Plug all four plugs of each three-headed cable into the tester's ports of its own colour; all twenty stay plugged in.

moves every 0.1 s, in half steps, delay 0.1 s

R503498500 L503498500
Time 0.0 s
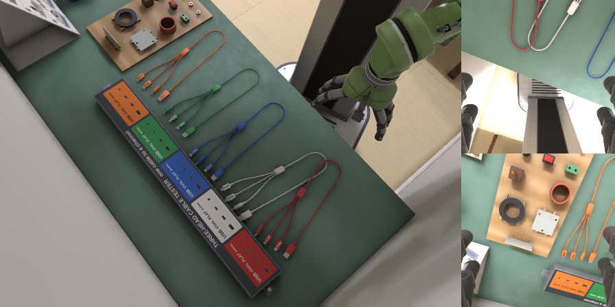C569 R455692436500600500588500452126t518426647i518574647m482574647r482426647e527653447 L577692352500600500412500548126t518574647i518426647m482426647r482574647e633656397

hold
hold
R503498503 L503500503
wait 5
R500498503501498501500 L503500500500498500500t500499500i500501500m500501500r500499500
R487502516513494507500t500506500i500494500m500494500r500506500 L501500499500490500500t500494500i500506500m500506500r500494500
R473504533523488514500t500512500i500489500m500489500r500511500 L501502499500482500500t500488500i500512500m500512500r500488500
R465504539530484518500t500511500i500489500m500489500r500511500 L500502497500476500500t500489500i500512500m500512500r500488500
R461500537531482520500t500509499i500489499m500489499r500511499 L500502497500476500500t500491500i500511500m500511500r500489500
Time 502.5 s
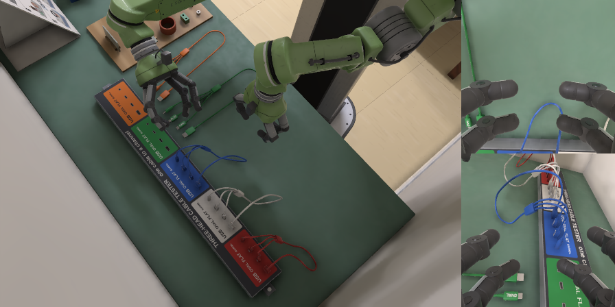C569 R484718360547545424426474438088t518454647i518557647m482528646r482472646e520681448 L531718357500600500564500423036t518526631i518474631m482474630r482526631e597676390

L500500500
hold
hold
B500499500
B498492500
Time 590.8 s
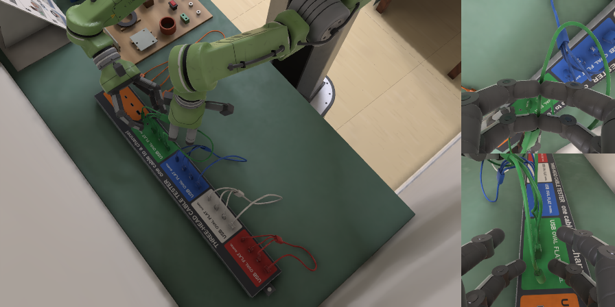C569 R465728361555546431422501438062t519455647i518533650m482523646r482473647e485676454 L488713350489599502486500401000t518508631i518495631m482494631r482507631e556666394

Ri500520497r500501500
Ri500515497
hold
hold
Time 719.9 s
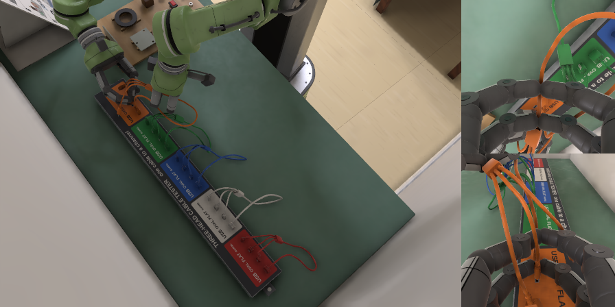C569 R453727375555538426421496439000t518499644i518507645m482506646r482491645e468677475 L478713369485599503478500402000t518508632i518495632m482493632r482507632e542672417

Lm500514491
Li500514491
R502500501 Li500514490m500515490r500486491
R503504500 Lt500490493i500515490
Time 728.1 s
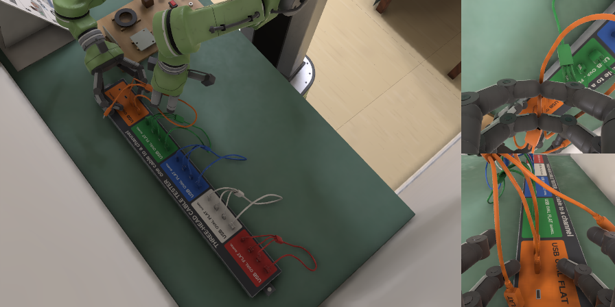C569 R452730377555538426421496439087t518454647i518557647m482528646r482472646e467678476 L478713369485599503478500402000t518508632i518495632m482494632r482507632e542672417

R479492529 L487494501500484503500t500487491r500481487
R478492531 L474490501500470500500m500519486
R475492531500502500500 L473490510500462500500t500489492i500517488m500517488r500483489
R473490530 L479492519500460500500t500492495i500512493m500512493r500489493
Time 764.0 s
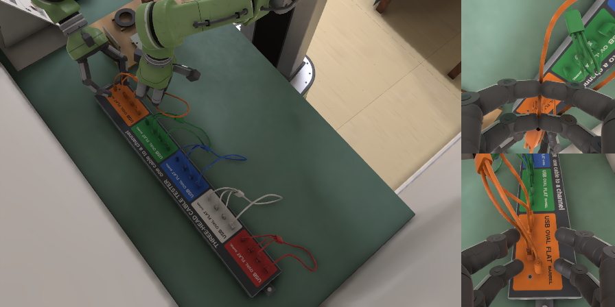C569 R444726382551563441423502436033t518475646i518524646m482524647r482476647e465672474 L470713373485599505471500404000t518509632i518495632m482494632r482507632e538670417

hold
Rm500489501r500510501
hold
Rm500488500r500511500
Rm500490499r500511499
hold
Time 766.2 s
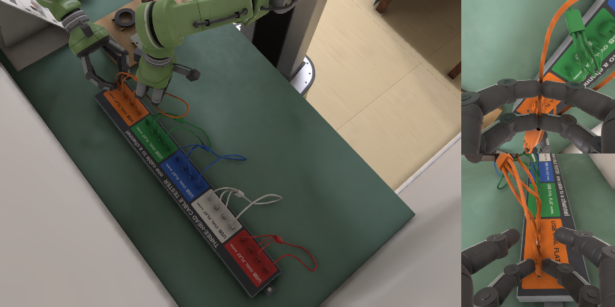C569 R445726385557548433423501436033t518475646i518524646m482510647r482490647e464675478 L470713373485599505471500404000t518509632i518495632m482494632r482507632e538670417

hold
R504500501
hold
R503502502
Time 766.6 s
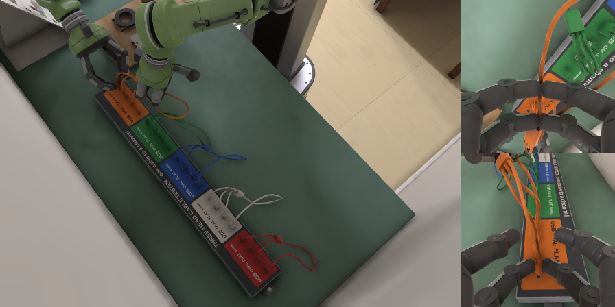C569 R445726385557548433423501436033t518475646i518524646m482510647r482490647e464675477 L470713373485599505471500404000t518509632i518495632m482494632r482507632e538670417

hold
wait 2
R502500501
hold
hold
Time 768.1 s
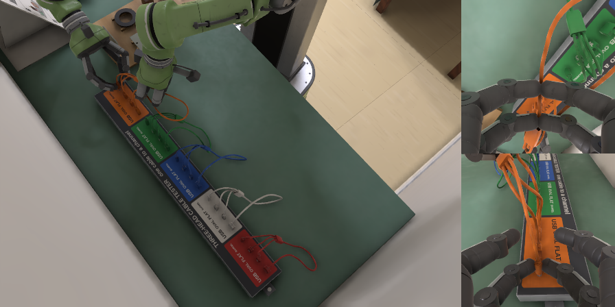C569 R445727385557548433423501436033t518475646i518524646m482510647r482490647e464675477 L470714373485599505471500404000t518509632i518495632m482494632r482507632e538671417

R503504502
R503504502
R502504501 Lt500486490i500520485m500520486r500480486
Lt500490494i500514491m500514491r500486491
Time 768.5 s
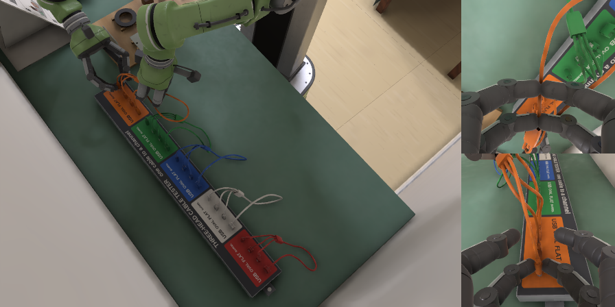C569 R445727385557548433423501436033t518475646i518524646m482510647r482490647e464675477 L471714373485599505471500404000t518509632i518495632m482494632r482507632e538671417

Lt500492495i500512493m500512493r500489493
hold
Rt500509500i500490500m500497499r500503499 Li500512492
Rt500513500i500489500m500496499r500504499
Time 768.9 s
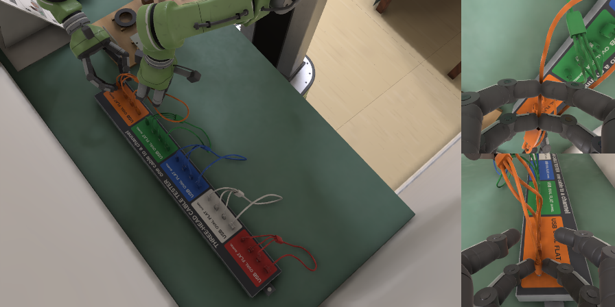C569 R445727385557548433423501436030t518477647i518523647m482510647r482490647e464675477 L471714373485599505471500404000t518509632i518495632m482494632r482507632e538671417

Rt500512500i500488500m500494498r500506498 Lm500512492r500488492
Rm500492498r500509498 Lt500491494m500513492
Rm500490497r500512496
Rm500488496r500514495
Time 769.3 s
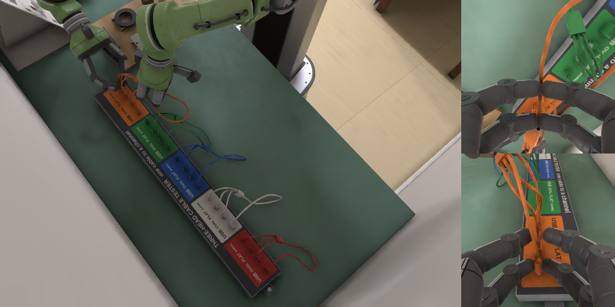C569 R445728385557548433423501436007t518489647i518512647m482510648r482490648e464675477 L471714373485599505471500404000t518509632i518495632m482494632r482507632e538671417

Rm500486494r500515493
hold
hold
Rm500497498r500502499
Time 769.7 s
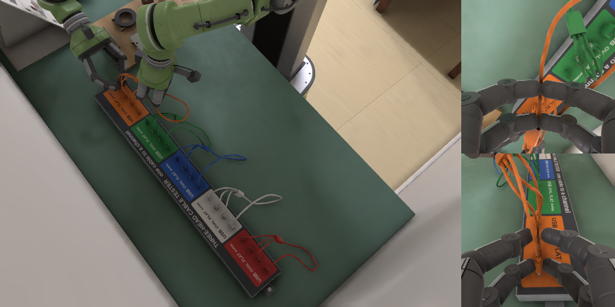C569 R445728385557548433423501436007t518489647i518511646m482510648r482490647e464675477 L471714373485599505471500404000t518509632i518495632m482494632r482507632e538671417

Rm500495497r500503498
Rm500493496r500505497
Rm500491495r500508495
Rt500503500i500497500m500499500r500502499 Lm500512492
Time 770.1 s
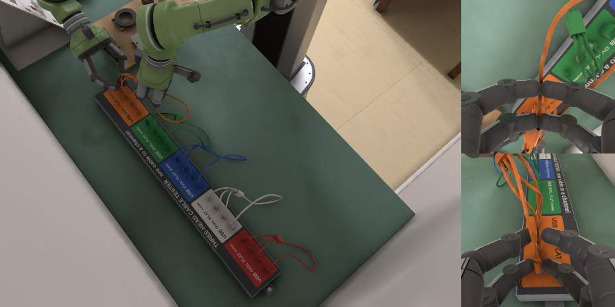C569 R445728385557548433423501436007t518489647i518511646m482510646r482489647e464675477 L471714373485599505471500404000t518509632i518495632m482494632r482507632e538671417

Rt500505500i500495500r500501500
Rt500505500m500500501r500501500
Rt500505500i500495500m500499500r500501500
Rt500507496i500489494m500486494r500514494
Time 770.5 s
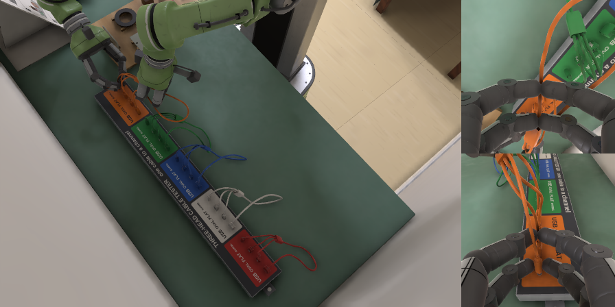C569 R445728386557548433423501436000t518493647i518507647m482512648r482488647e464675477 L470714373485599505471500404000t518509632i518495632m482494632r482507632e538671417

Rt500518489i500472483m500469482r500531483
Rt500531478i500457466m500454465r500545466
Rt500533476i500456462m500451460r500548461
Ri500456462m500452460r500547461
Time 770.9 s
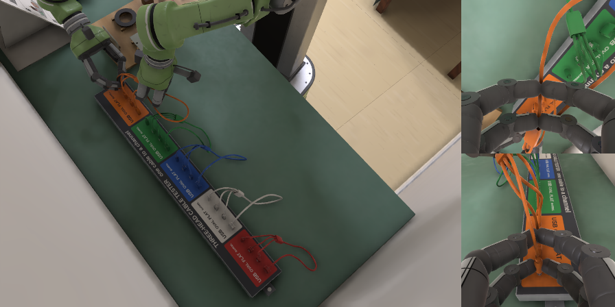C569 R445728385557548433423501436000t518496645i518505645m482509646r482491646e464675477 L471714373485599505471500404000t518509632i518495632m482494632r482507632e538671417

hold
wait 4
R502502504
R502506504
R502510504
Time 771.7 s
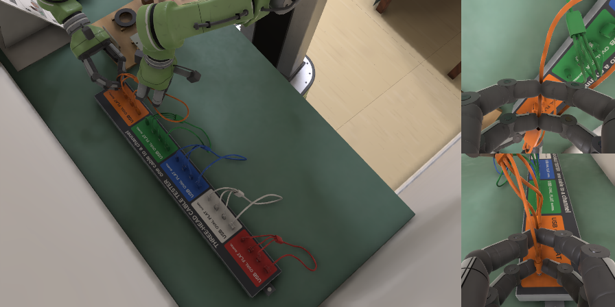C569 R445728386557548433423501436000t518496645i518505645m482509646r482491646e464675477 L471714373485599505471500404000t518509632i518495632m482494632r482507632e538671417

R502512504
R502514504
R504516505 L500500500
R505516504 Lm500513492
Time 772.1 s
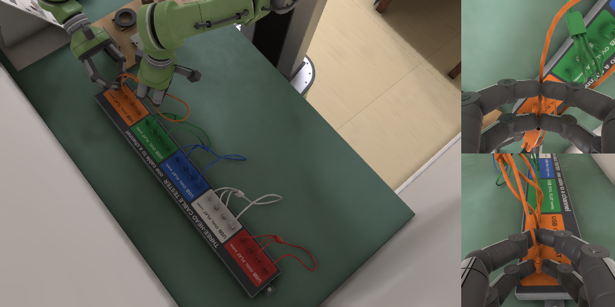C569 R445729386557548433423500436000t518496645i518505645m482509646r482491646e463675477 L471714373485599505471500404000t518509632i518495632m482494632r482507632e538671417

R505518504 Li500513491r500487491
Li500512492m500512492r500488492
R504516505
hold
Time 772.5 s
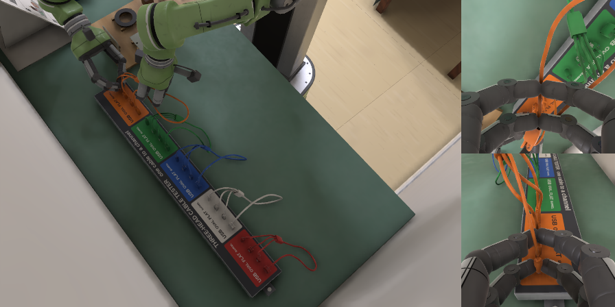C569 R445729385557548433423500436000t518496645i518505645m482509646r482491646e463675477 L471714373485599504471500404000t518509632i518495632m482494632r482507632e538671417

hold
hold
hold
R505518506t500529479i500459466m500455465r500545465
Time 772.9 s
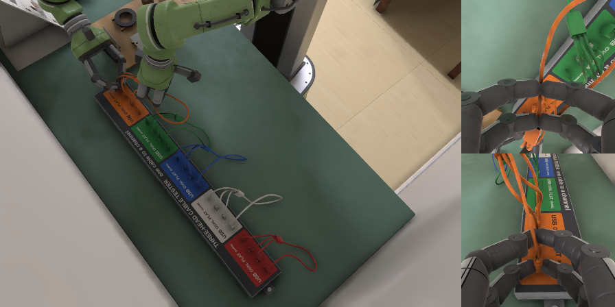C569 R444729386557548433423500436000t518496645i518505645m482509646r482491646e463675477 L471714373485599504471500404000t518509632i518495632m482494632r482507632e538671417

R505520506t500523484i500466474m500461473r500539473
R506522505t500517489i500473482m500468481r500532481
R506524505t500510493i500482489m500476488r500523488
Rt500504497i500492496m500485494r500514494
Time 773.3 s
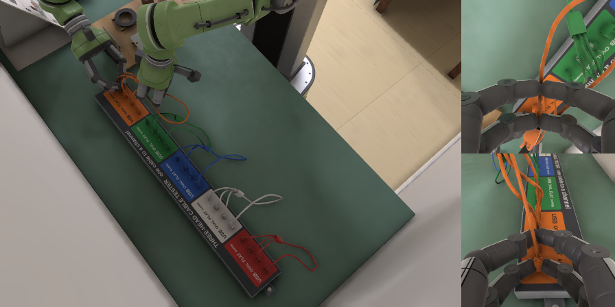C569 R445731386556548433423500436000t518495645i518504645m482509647r482491646e463676477 L471714373485599504471500404000t518509632i518495632m482494632r482507632e538671417

Rt500498500i500501500m500493498r500506498
Rr500507498
Ri500501500
R506514505
R506510505t500513492i500482489m500475487r500525487 L500504500
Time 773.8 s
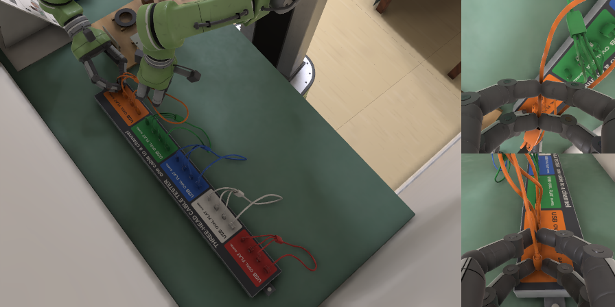C569 R444731386556548433423500436000t518492645i518507645m482510647r482490647e463676477 L471714373485599504471500404000t518509632i518495632m482494632r482507632e538671417

R505506504t500525483i500466474m500459471r500541472 L500508500
R503502502t500528480i500463468m500454464r500546465 L502508501
R503500502t500520486i500471478m500461473r500539474 L502508501
R503498502t500514492i500479487m500469482r500531482
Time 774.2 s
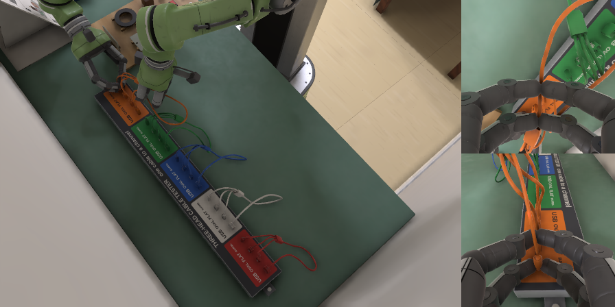C569 R444731386557548433423501436000t518495643i518504643m482509646r482491646e463676477 L470715373485599505471500404000t518509632i518495632m482494632r482507632e538672417

Rt500507496i500488494m500477489r500522489
Rt500500499i500497499m500486494r500513495
Rt500495501i500504502m500493497r500507498
Rr500507498
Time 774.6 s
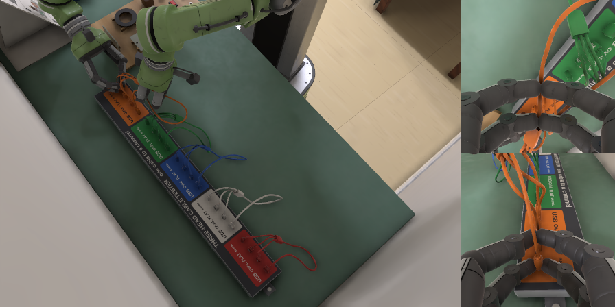C569 R444731386557548433423501436000t518493643i518505644m482510647r482490647e463676477 L470716373485599505471500404000t518509632i518495632m482494632r482507632e538672418

Rm500492497
Rt500514493i500481489m500472485r500527485
Rt500527484i500464473m500456469r500542469
Rt500530479i500461465m500451459r500548459
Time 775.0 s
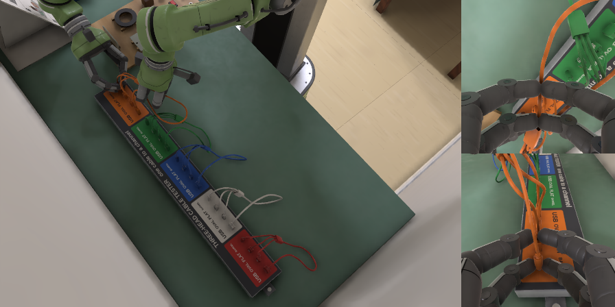C569 R445731386557548433423501436000t518493642i518504643m482510647r482491647e463676477 L470716373485599505471500404000t518509632i518495632m482494632r482507632e538672418

Rt500526482i500464470m500453462r500546463
Rt500519487i500471478m500459471r500539472
Rt500513492i500479486m500466480r500532481
Rt500506496i500487493m500475487r500524488
Rt500500499i500496499m500484493r500515494
Rt500495502i500505503m500492497r500506498
Rm500492497
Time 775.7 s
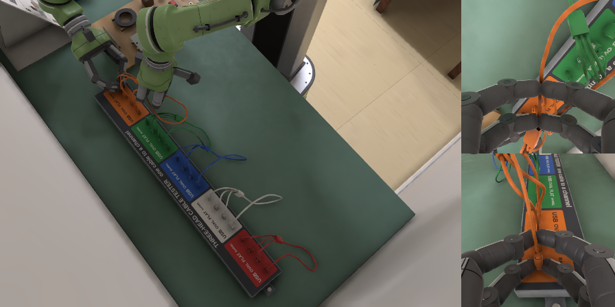C569 R444731386557548433423501436000t518493642i518505643m482510647r482491647e463676477 L470716373485599505471500404000t518509632i518495632m482494632r482507632e538672418

Ri500504502
Rt500506498i500492496m500483493r500515493
Rt500520490i500472482m500465479r500534479
Rt500521489i500471480m500464477r500535477
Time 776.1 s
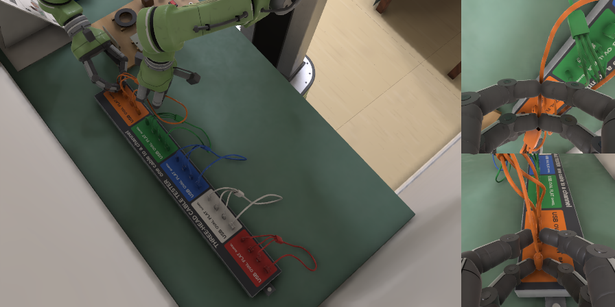C569 R444731386557548433423501436000t518493643i518506644m482510647r482491647e463676477 L470716373485599505471500404000t518509632i518495632m482494632r482507632e538672418

Rt500508496i500487492m500477487r500522488
Rt500491502i500507502m500497497r500502497 Lt500492495r500488493
Rt500483503i500518504m500507499r500492500
Rt500484503m500508500r500491500
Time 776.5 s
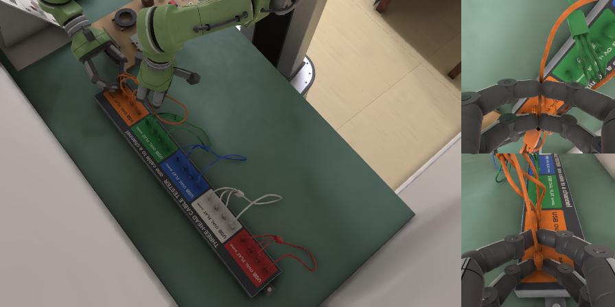C569 R445731386557548433423501436000t518491643i518506644m482511647r482490646e463676477 L470716373485599505471500404000t518509632i518495632m482494632r482507632e538672418

Rt500491502i500512503m500508500r500491501
Rt500498501i500504501r500496501
Rt500501500i500499500m500505500r500499500
Rt500502501r500501500
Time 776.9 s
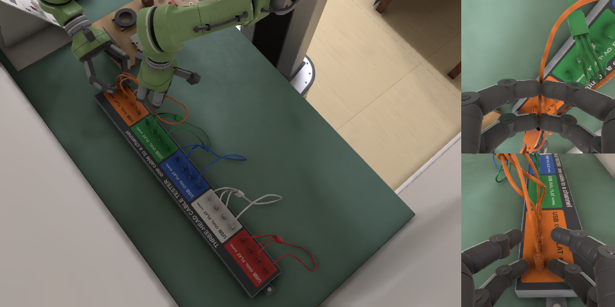C569 R445731386557548433423501436027t518478646i518521647m482519646r482482647e463676477 L470716373485599505471500404000t518509632i518495632m482494632r482507632e538672418

Rt500502500m500499500
hold
Rt500502500i500499500m500497501
R502494501i500498500m500498500
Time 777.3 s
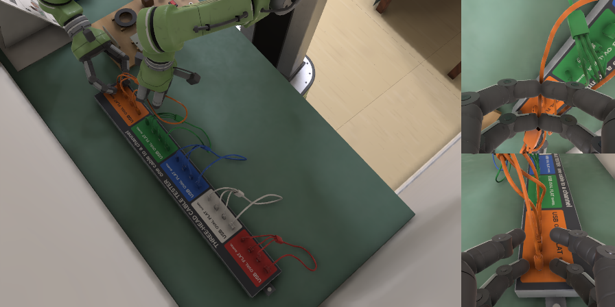C569 R445731386557548433423501436023t518481646i518520647m482519646r482483647e463676477 L470716373485599505471500404000t518509632i518495632m482494632r482507632e538672418

R503486500
R503476500m500499500
R503472500t500501500
R503476500
